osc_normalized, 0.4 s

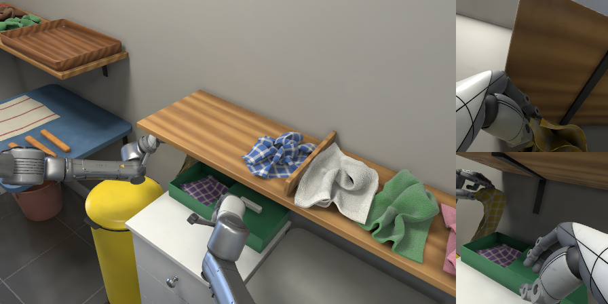R 689 -121 893, 15 50 -85, 91 26 31, 24, tips 15 30 134, 26 71 135, 7 71 135, -11 44 71. L 825 140 992, 70 -71 7, 1 -9 -100, 0, tips 17 -41 135, 25 -55 136, 8 -52 136, -11 -46 60. Base. Camera 162 -572 1637, 62 51 -60, 67 -74 7

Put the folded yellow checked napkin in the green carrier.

[0.000, 0.000, 0.000, 0.000, 0.000, 0.000, 0.53, 0.000, 0.000, 0.000, 0.000, 0.000, 0.000, 0.000, 0.000, 0.000, 0.000, 0.000, 0.000, 0.017, -0.168, -0.025, 0.117, 0.018, 0.005, 1.00, 0.000, 0.000, 0.000, 0.000, 0.000, 0.000, 0.000, 0.000, 0.000, 0.000, 0.000, 0.000, 0.000, 0.000, 0.000]
